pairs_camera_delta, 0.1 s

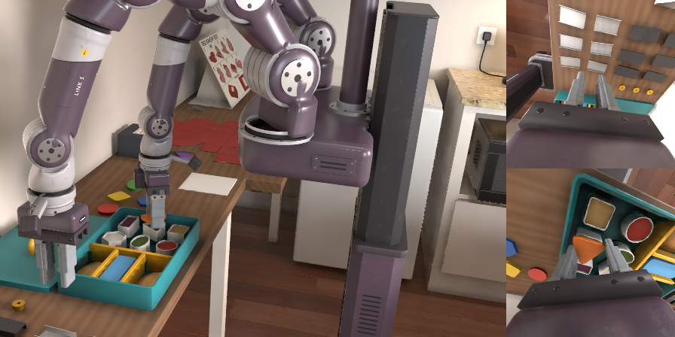R -222 110 1335, -7 93 36, 31 37 -88, 52. L -311 171 939, -6 93 36, -98 -13 18, 24. Base. Camera 669, 6 -93 -37

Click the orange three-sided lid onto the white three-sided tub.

R: position x=+0 y=+2 z=+1 grip=-10 | L: position x=+0 y=+0 z=+0 | base forward=+0 left=+0 turn_left=+0.0
